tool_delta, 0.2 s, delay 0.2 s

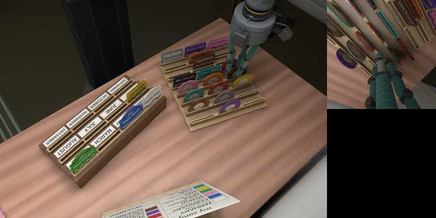R 221 649 568, -1 100 1, -41 -1 91, 26. Base. Camera 764, 0 84 54, 100 0 0

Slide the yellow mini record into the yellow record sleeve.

R462490516500499508500 B500500500
